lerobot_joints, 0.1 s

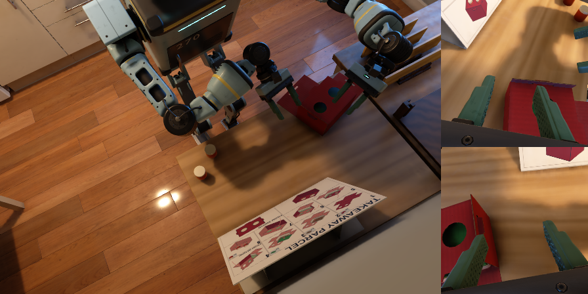R joints 93 0 -81 105 -160 101 82, 493 103 128, 76 10 -64, 13 -99 0, 67. L joints 86 48 -49 79 -69 78 -59, 589 235 157, 11 -77 -63, -99 -13 0, 47. Torso joints 432. Base. Camera 867 -268 1038, -39 11 -91, 52 85 -11
{"right_j1.pos": 92.8, "right_j2.pos": -0.4, "right_j3.pos": -81.5, "right_j4.pos": 104.9, "right_j5.pos": -159.7, "right_j6.pos": 101.3, "right_j7.pos": 82.4, "right_grip.pos": 61, "left_j1.pos": 86.1, "left_j2.pos": 47.5, "left_j3.pos": -49.3, "left_j4.pos": 79.3, "left_j5.pos": -68.9, "left_j6.pos": 77.6, "left_j7.pos": -59.2, "left_grip.pos": 43, "t1.pos": 432.4, "forward.pos": 0.0, "left.pos": 0.0, "turn_left.pos": 0.0}

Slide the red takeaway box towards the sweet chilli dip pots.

{"right_j1.pos": 92.7, "right_j2.pos": -0.5, "right_j3.pos": -81.5, "right_j4.pos": 104.8, "right_j5.pos": -159.8, "right_j6.pos": 101.2, "right_j7.pos": 82.5, "right_grip.pos": 61, "left_j1.pos": 86.1, "left_j2.pos": 47.5, "left_j3.pos": -49.3, "left_j4.pos": 79.4, "left_j5.pos": -69.0, "left_j6.pos": 77.6, "left_j7.pos": -59.1, "left_grip.pos": 43, "t1.pos": 432.4, "forward.pos": -54.3, "left.pos": 1.8, "turn_left.pos": 2.6}
